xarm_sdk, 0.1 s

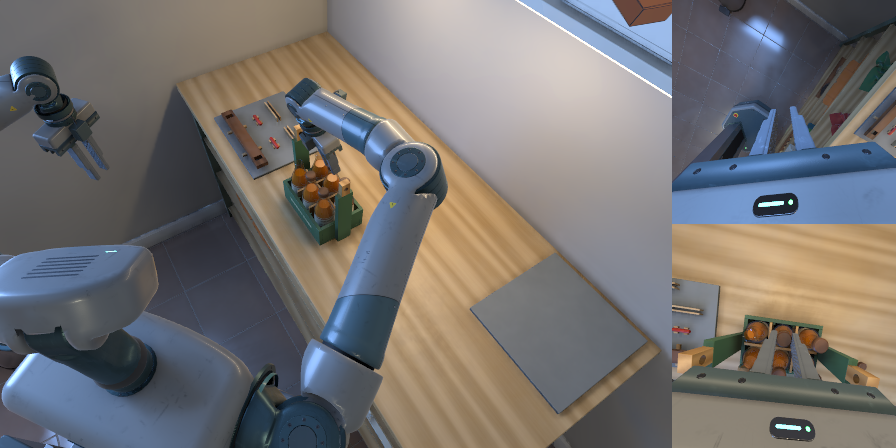R 725 -21 181, 20 -15 -97, -61 -79 0, 26. L 444 482 258, 0 0 -100, 100 0 0, 24. Base. Camera 12 -298 1034, 52 19 -83, 35 -94 0
right.set_servo_cartesian([725.2, -21.5, 181.0, -180.0, -14.8, -37.4])
right.set_gripper_position(174)
left.set_servo_cartesian([444.1, 481.5, 257.8, 179.9, 0.1, 90.2])
left.set_gripper_position(158)
base.move(0.0, 0.0, 0.0)

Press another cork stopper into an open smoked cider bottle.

right.set_servo_cartesian([724.6, -21.2, 180.1, -180.0, -14.8, -37.4])
right.set_gripper_position(281)
left.set_servo_cartesian([443.6, 481.5, 257.9, 179.9, 0.1, 90.2])
base.move(0.0, 0.1, 0.0)
